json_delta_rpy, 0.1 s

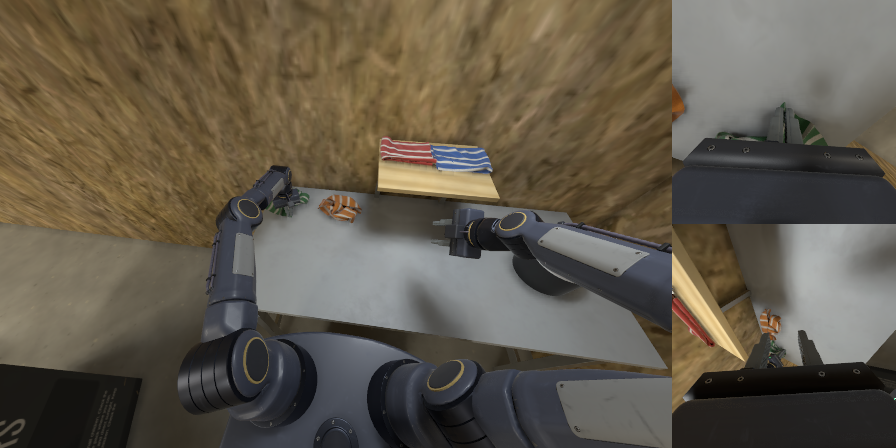R 443 -216 289, 54 34 -77, -82 0 -57, 39. L 677 314 14, 0 1 -100, -49 87 1, 3. Base. Head 8 52. Camera 47 10 790, 61 9 -79, 14 -99 0

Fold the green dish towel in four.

{"left": {"grip": 0.00}}
